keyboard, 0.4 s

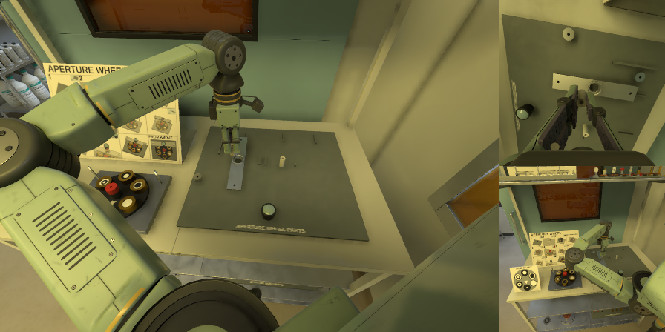R -50 390 437, 1 100 0, -7 0 100, 13. Base. Camera 1310, 0 74 67, 100 0 0

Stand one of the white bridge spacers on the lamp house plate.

> a96 s9 e11 x6
